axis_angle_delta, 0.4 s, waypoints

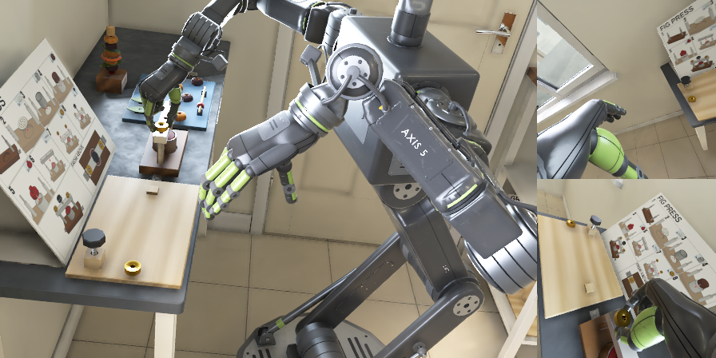R 456 -195 123, 0 -1 -100, 90 43 -1, 14, tips 15 26 124, 15 65 125, 7 45 63, -10 43 56, -22 42 51. L 407 358 325, 0 -1 -100, -100 0 0, 96, tips 15 12 123, 21 -106 124, 4 -106 125, -13 -107 122, -28 -104 102. Base. Camera 613 987 806, -28 -78 -56, -96 26 13

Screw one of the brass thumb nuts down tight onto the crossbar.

right position: 0.0 0.1 0.0; rotation: 0.00 -0.06 -1.00 8.8; gripper: 0.0; thumb: 0.0 1.4 -0.4; index: 0.2 -1.3 -0.4; middle: 0.0 0.0 0.0; ring: 0.0 -0.1 0.0; little: 0.1 -0.1 0.0
left position: 0.0 0.0 0.0; rotation: -0.99 -0.07 -0.14 0.1
base: 0.0 0.0 0.0
